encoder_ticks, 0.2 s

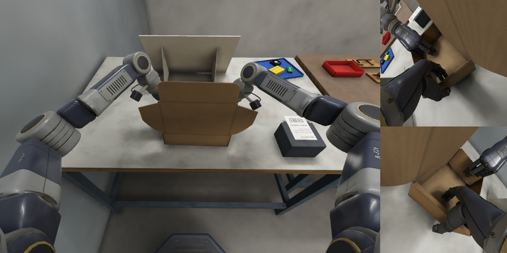R joints 28 82 -92 55 114 -75 -75, 562 -124 802, 1 -11 -99, -13 98 -11, 79, tips 15 -2 124, 24 93 125, 6 91 125, -10 41 65, -22 40 59. L joints 21 76 -71 54 93 -86 -67, 569 89 832, 2 15 -99, 13 98 15, 27, tips 15 -27 124, 24 -69 125, 6 -69 126, -10 -40 65, -21 -39 59. Torso joints 469. Base. Head 0 50. Camera 109 -1 1327, 64 0 -77, 0 -100 0
2363,2985,1002,2674,3350,1194,1190,79,15,-2,124,24,93,125,6,91,125,-10,41,65,-22,40,59,2287,2913,1243,2668,3109,1074,1283,27,15,-27,124,24,-69,125,6,-69,126,-10,-40,65,-21,-39,59,469,0,0,2048,2049,2616

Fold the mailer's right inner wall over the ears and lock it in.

2363,2984,1005,2674,3348,1192,1190,79,14,-1,124,24,94,125,6,91,125,-10,41,65,-21,40,59,2286,2914,1244,2667,3108,1072,1283,26,15,-26,124,24,-68,125,6,-68,126,-10,-40,66,-21,-39,59,469,0,0,2048,2049,2615
